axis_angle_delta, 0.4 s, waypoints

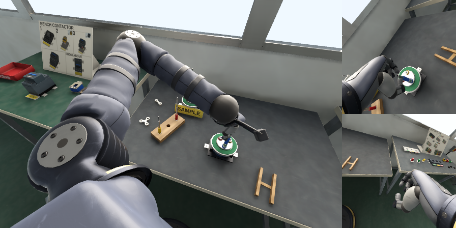R 359 -399 242, 0 26 -97, 100 0 0, 11, tips 17 28 106, 18 66 108, 6 43 74, -10 40 66, -21 39 59. L 476 161 150, 0 -1 -100, -100 -3 0, 8, tips 18 -31 107, 18 -64 108, 6 -43 74, -10 -40 66, -21 -39 60. Base. Head 50 47. Camera 101 61 606, 44 52 -73, 76 -65 0

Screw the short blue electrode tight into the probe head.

right position: 0.0 -0.1 -0.1; rotation: 0.87 0.49 -0.02 0.1; gripper: 1.2; thumb: 0.0 0.0 0.0; index: 0.0 0.0 0.0; middle: 0.0 0.0 0.0; ring: 0.0 0.0 -0.1; little: 0.0 0.0 0.0
left position: -0.3 -0.1 -0.2; rotation: 0.01 0.00 1.00 49.8; gripper: 0.8; thumb: -0.1 0.1 0.0; index: 0.0 0.0 0.0; middle: 0.0 -0.1 0.0; ring: 0.0 0.0 0.0; little: 0.1 0.0 -0.1
head: -0.3 0.0
